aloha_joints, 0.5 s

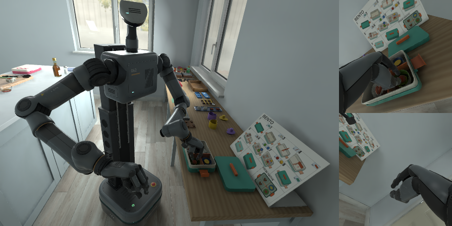R joints -35 55 6 115 -29 8 63, 487 -385 200, 66 0 -75, 68 42 60, 0, tips 17 35 123, 24 58 125, 6 44 75, -13 40 66. L joints 33 16 -67 94 1 -110 117, 495 24 60, 3 2 -100, -65 -76 -3, 0, tips 17 -35 124, 24 -58 125, 6 -44 75, -13 -40 67. Torso joints 705. Base. Camera 723 -633 669, -48 75 -46, 82 57 8
[0.568, 0.279, -1.162, 1.648, 0.019, -1.921, 2.045, 0.00, 0.017, -0.035, 0.124, 0.024, -0.058, 0.125, 0.006, -0.044, 0.075, -0.013, -0.040, 0.067, -0.619, 0.964, 0.097, 2.005, -0.515, 0.135, 1.101, 0.00, 0.017, 0.035, 0.123, 0.024, 0.058, 0.125, 0.006, 0.044, 0.075, -0.013, 0.040, 0.066, 0.705, 0.000, 0.000, 0.000]

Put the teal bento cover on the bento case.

[0.575, 0.281, -1.142, 1.683, 0.021, -1.959, 2.025, 0.00, 0.017, -0.035, 0.124, 0.024, -0.058, 0.125, 0.006, -0.043, 0.075, -0.013, -0.040, 0.067, -0.619, 0.964, 0.097, 2.005, -0.515, 0.135, 1.101, 0.00, 0.017, 0.035, 0.123, 0.025, 0.058, 0.125, 0.006, 0.044, 0.075, -0.013, 0.040, 0.066, 0.705, 0.000, 0.000, 0.000]
